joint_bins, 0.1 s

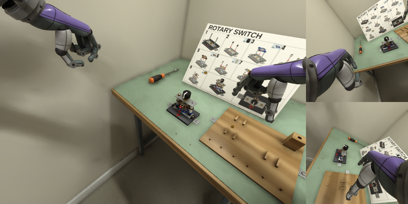R joints 113 47 -64 109 80 -75 17, 531 -96 155, 0 0 -100, 72 69 0, 66, tips 15 -10 124, 15 98 125, 6 44 75, -10 40 67. L joints 95 92 -29 128 92 -85 33, 401 335 235, 0 0 -100, -100 7 0, 7, tips 18 -31 107, 18 -63 108, 6 -43 74, -10 -40 66. Torso joints 366. Base. Head 25 42. Camera 181 35 394, 67 31 -67, 42 -91 0

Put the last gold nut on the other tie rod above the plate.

130 129 124 125 131 132 123 131 128 130 128 128 127 127 128 128 128 128 128 128 128 128 128 128 128 128 128 18 128 128 128 128 128 128 128 128 128 128 128 128 128 128 128 128 128 128
